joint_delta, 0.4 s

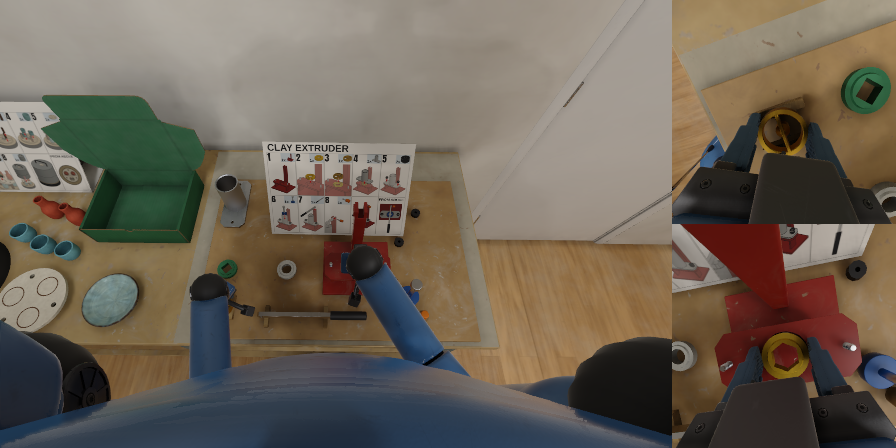R joints -31 -7 99 -12 -73 32, 431 -57 113, 38 0 -93, 0 -100 0, 57. L joints 15 -18 98 -10 -71 48, 331 324 45, 12 21 -97, 87 -49 0, 57. Torso joints 845. Base. Camera 95 1 952, 48 0 -88, 1 -100 0

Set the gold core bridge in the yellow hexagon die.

R500500498500502500515 L500500501500499500490 B500500500
